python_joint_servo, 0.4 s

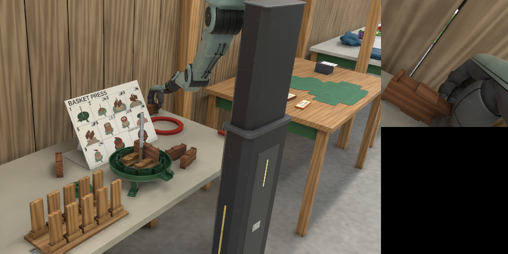R joints 33 37 37 38 -35 -52, 752 -316 44, 21 -2 -98, 97 -8 21, 24, tips 20 32 149, 31 75 150, 8 75 151, -13 49 79. Torso joints 733. Base. Camera -870 1188 930, 61 -68 -41, -72 -69 8
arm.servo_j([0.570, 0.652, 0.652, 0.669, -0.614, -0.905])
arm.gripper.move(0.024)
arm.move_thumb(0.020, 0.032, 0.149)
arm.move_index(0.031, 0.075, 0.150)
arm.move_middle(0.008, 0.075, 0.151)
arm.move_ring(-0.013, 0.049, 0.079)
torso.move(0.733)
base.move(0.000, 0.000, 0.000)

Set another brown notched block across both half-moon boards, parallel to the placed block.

arm.servo_j([0.570, 0.651, 0.653, 0.668, -0.614, -0.905])
arm.gripper.move(0.006)
arm.move_thumb(0.023, 0.061, 0.140)
arm.move_index(0.028, 0.061, 0.146)
arm.move_middle(0.008, 0.063, 0.145)
arm.move_ring(-0.013, 0.049, 0.075)
